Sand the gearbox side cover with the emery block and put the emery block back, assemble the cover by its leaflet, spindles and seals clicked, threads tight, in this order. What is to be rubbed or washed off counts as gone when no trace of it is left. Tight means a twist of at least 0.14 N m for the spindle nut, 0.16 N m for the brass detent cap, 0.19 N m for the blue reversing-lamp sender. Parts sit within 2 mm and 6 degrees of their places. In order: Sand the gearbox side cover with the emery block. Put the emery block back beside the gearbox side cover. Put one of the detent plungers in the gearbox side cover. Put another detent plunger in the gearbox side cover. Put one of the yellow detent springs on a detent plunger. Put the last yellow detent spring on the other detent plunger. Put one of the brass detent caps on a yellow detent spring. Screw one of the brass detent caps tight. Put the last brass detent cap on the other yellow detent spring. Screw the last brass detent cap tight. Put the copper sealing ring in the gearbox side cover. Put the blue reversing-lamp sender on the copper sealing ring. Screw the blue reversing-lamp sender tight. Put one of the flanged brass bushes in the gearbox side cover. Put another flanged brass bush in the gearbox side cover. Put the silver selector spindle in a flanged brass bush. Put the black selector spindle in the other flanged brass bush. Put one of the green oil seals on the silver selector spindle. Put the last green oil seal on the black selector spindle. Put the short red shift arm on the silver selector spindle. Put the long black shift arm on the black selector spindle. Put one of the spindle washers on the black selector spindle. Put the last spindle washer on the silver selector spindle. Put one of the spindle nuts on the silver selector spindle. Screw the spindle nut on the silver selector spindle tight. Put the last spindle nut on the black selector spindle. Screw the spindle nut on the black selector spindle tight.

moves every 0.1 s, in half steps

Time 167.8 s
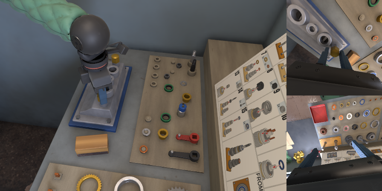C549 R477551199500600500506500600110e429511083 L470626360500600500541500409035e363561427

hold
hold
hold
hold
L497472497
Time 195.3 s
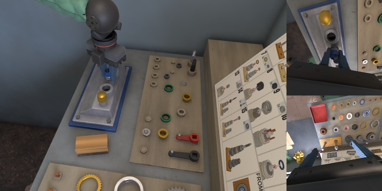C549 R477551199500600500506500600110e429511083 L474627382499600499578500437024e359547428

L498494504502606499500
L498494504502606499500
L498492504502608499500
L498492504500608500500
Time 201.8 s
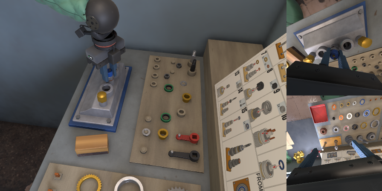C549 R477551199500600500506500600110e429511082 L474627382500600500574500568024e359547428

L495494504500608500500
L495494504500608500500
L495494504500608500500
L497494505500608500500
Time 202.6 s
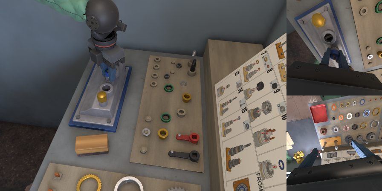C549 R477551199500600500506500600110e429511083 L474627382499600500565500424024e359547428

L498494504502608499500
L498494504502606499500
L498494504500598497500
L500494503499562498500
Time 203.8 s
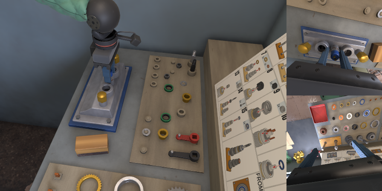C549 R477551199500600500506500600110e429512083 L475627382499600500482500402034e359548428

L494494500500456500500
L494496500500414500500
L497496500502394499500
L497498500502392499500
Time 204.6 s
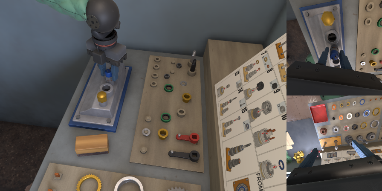C549 R477551199500600500506500600110e429512082 L474627382499600499591500459034e359547428

L496496498502394499500
L496496498502394499500
L496496501500394500500
L496496501500392500500
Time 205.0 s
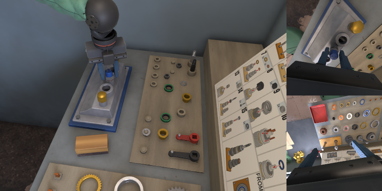C549 R477551199500600500506500600110e429512082 L474626382500600500596500528034e358546428

L497496500500394500500
L496496498500392500500
L496496498500392500500
L496496498500394500500
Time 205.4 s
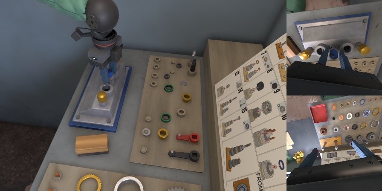C549 R477551199500600500506500600110e429512082 L474627382500600500537500593034e358546428

L497496500500394500500
L496496501500394500500
L496496501500392500500
L496496498502394499500
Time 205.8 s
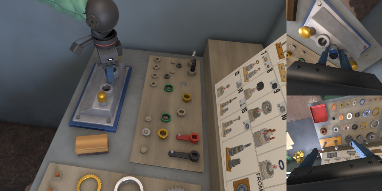C549 R477551199500600500506500600110e429512082 L474627382500600500459500591034e358546428

L496496498502392499500e503544497
L497496500500392500500
L496498501500394500500
L496494501500394500500
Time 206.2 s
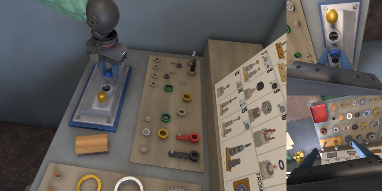C549 R477551199500600500506500600110e429512083 L475627382500600500406500533034e359548428

L494496500500394500500
L494496500502402499500
L494496500502440499500
L494496500500478500500
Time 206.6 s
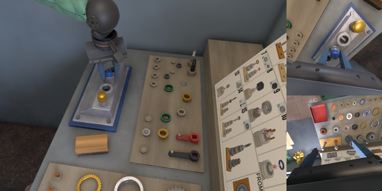C549 R477551199500600500506500600110e429512082 L474627382500600501405500468034e359548428

L494496500
hold
L496496501500500500466
hold
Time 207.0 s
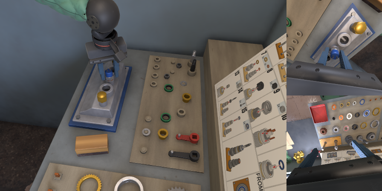C549 R477551199500600500506500600110e429512082 L474627382499600500406499466034e359549428

hold
hold
L498494501500500497500
hold
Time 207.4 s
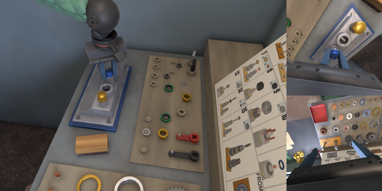C549 R477551199500600500506500600110e429512083 L474627382499600500406499466024e359548428

L498494501502508499500
L498494501502546499500
L498494501500586497500
L497494500500604497500
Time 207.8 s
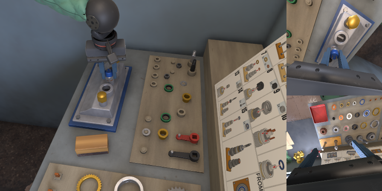C549 R477551199500600500506500600110e429512083 L474627382499600500400499498024e359548428

L497494500499608498500
L497494500499608498500
L496494501499610498500
L496494501499610498500
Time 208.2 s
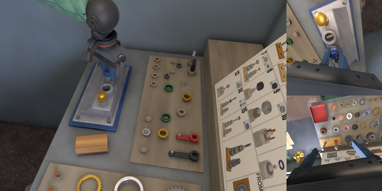C549 R477551199500600500506500600110e429512082 L474627382500600500430500572024e359547428

L496494501500608500500
L496494501499608498500
L496494501499608498500
L496494501500606500500
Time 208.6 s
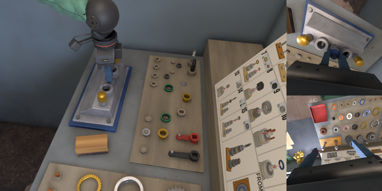C549 R477551199500600500506500600110e429512082 L474627382500600500504500600024e359547428

L496494501500608500500
L495494504500608500500
L495494504500608500500
L495494504500608500500
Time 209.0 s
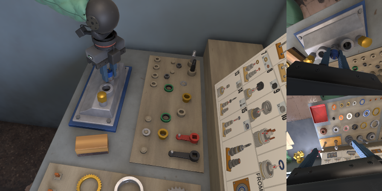C549 R477551199500600500506500600110e429512083 L474627382500600500575500566024e359547428

L495494504500610500500
L495494504500606500500
L495494504500606500500
L497494505500606500500
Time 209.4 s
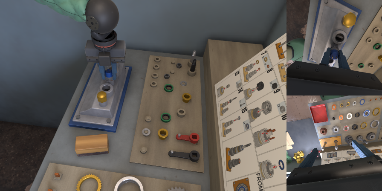C549 R477551199500600500506500600110e429512083 L474627382500600500600500500024e359547428

L497494505500606500500
L498494504500608500500
L498492504500602500500
L498492504500566500500
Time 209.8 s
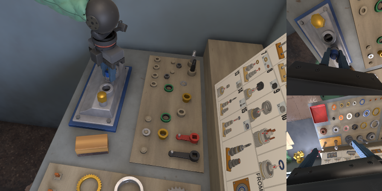C549 R477551199500600500506500600110e429512083 L474627382499600500564500423025e359548428

hold
hold
L496492501502504499500
hold
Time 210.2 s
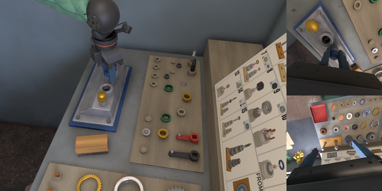C549 R477551199500600500506500600110e429512082 L474627382499600499557500418026e359548428

L496492501502502499516
hold
hold
L496494501
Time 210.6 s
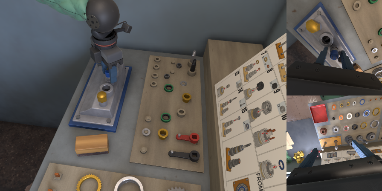C549 R477551199500600500506500600110e429512082 L474626382500600500556500417042e359547428

hold
hold
hold
L494472500
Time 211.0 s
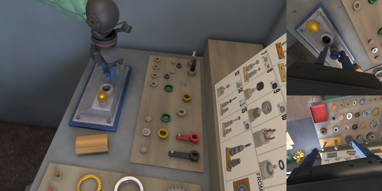C549 R477551199500600500506500600110e429512083 L474627382500600500556500417042e359547428

L494446500
L496420498
L497414497
L510440487
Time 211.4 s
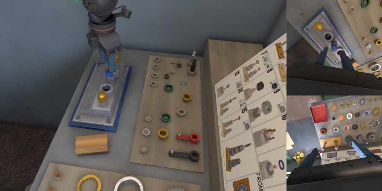C549 R477551199500600500506500600110e429512082 L475612382500600500556500417042e358539428

L519480476500498500500e530648493
L527504470e546664483
L530506467500496500500
L538518455500496500500
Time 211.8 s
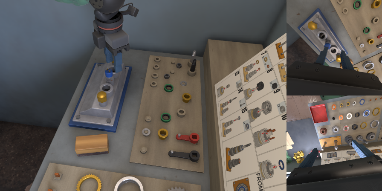C549 R477551199500600500506500600110e429511083 L480611377500600500557500418042e364564426

L551532442500494500500
L558542433500494500500
L561544433502494499500e589594444
L561544433502494499500e584562451
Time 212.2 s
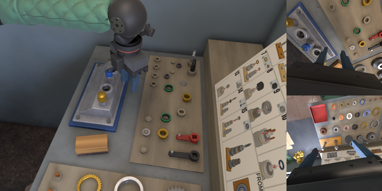C549 R477551199500600500506500600110e429511082 L493620363499600500561500421042e381588416

L559542437500494500500e581552450
L558542438500494500500
L558544436502494499500
L555540438502496499500
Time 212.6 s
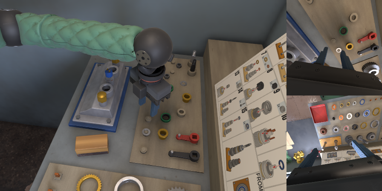C549 R477551199500600500506500600110e429511083 L505628351499600500564500423042e396599405

L552536443499496498500
L541528455499496498500
L525516471
L511506485502498499500
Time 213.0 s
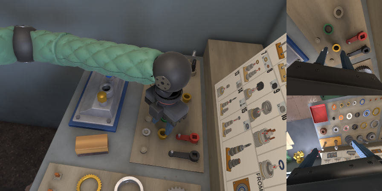C549 R477551199500600500506500600110e429511083 L516637340499600500566500425042e406606397

hold
hold
hold
hold
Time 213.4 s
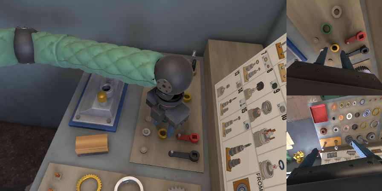C549 R477551199500600500506500600110e429511083 L517637340499600500567500425042e406606396

hold
hold
L499496498
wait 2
L499514498
L500528500
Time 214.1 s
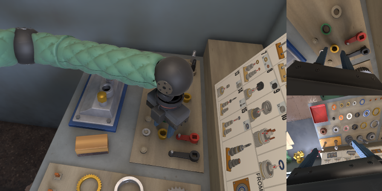C549 R477551199500600500506500600110e429511083 L517639340499600500567500425042e406607396

L499530498
L499520498
hold
L497498500
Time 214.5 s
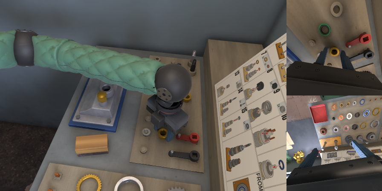C549 R477551199500600500506500600110e429511083 L517644340499600500567500425042e405608395

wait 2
L499496498500500500460
L499496498500500500460
L499496498500500500460
hold
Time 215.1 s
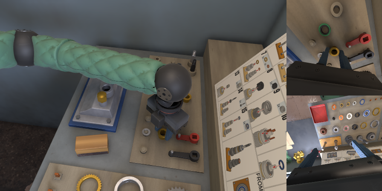C549 R477551199500600500506500600110e429511083 L517644340499600500567500425031e405608396

L497496500500500500490
L497496500500500500490
L499496498500500500490
L497492497
L497484497
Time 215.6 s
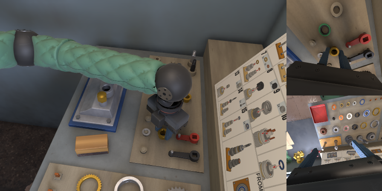C549 R477551199500600500506500600110e429511083 L517643340499600500567500425030e406608395

L497472500
L494462502
L469454519
L443448538
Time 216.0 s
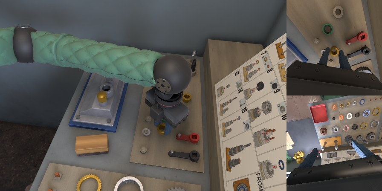C549 R477551199500600500506500600110e429511083 L515636342499600500567500425030e404605398

L427444550e448434562
L422442553500500500500e440422566
L418440555
L420442554
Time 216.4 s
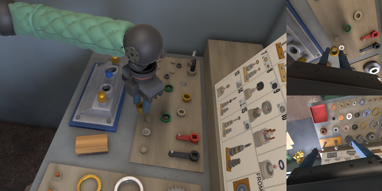C549 R476551199500600500506500600110e429511082 L498625353500600500566500425030e389589413

L422442553
L420440554
L420442554
L423448554
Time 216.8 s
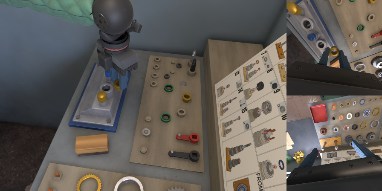C549 R477551199500600500506500600110e429511082 L482613365500600500566500425030e371568424

L438488541
L459532526
L479550512
L495538504
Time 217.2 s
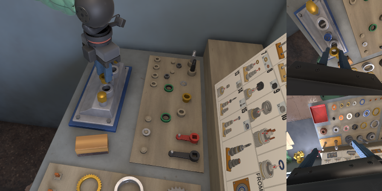C549 R477551199500600500506500600110e429511082 L473617371499600500566500425030e361550428

L497520500
hold
L496494498
hold
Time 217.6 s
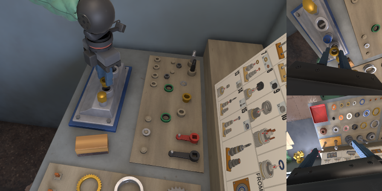C549 R477551199500600500506500600110e429511082 L473620371499600500566500425030e360551428

hold
hold
L497510500
L497524500
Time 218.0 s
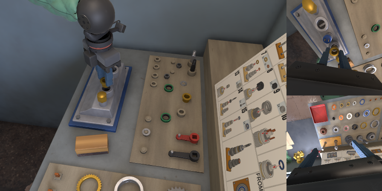C549 R477551199500600500506500600110e429511083 L473621371499600500566500425030e360551428

L496526498
L496520498
L497516500
L499514498
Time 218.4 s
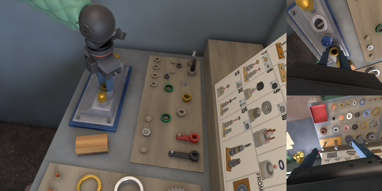C549 R477551199500600500506500600110e429511082 L473627371499600500566500425030e361553428

hold
hold
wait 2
L497498500500500500512
hold
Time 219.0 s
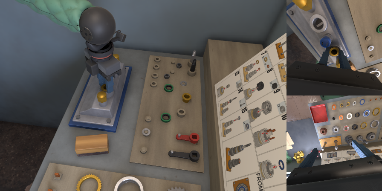C549 R477551199500600500506500600110e429511082 L473628371500600500566500425030e361554428

hold
hold
hold
hold
L496472498
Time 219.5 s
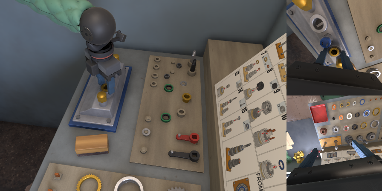C549 R477551199500600500506500600110e429511082 L473628371499600500566500425042e361554428

L499444498
L503418500
L513410500500498500500
L545446501500492500500
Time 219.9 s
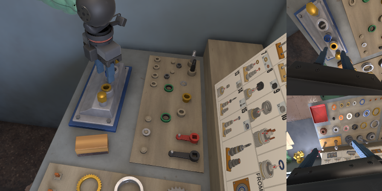C549 R477551199500600500506500600110e429511082 L474613371500600500567500426042e361551428

L576498504500488500500
L593530505500486500500
L598540504500486500500
L595542501502486499500
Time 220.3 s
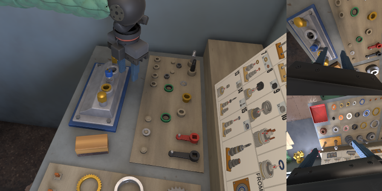C549 R477551199500600500506500600110e429511083 L493617373499600499574500433042e377576421

L593538503502486499500
L593538503502486499500
L595540504502486499500
L596542503502484499500
